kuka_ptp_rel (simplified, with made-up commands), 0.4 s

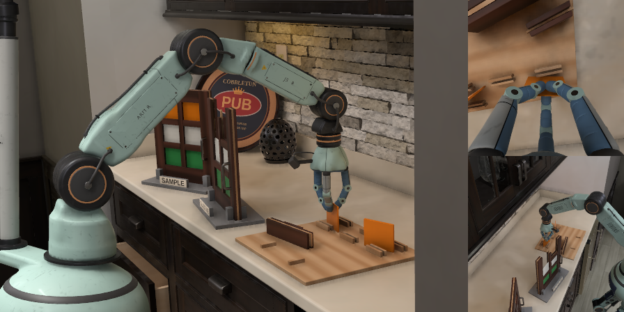R joints 30 35 80 4 59 -55, 492 -290 69, -1 0 -100, 92 38 -1, 4, tips 0 -9 147, 7 4 148, -11 7 147. Torso joints 283. Base. Camera -1045 -1320 615, 74 64 -22, 65 -76 -5

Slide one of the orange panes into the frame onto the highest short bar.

PTP_REL {A1 0.00, A2 0.04, A3 0.04, A4 0.00, A5 -0.08, A6 -0.01}
GRIP(0.0)
SET_thumb({thumb_x 0.0, thumb_y 1.0, thumb_z -1.5})
SET_index({index_x -0.2, index_y -0.4, index_z -0.9})
SET_middle({middle_x 2.7, middle_y -2.0, middle_z -1.2})
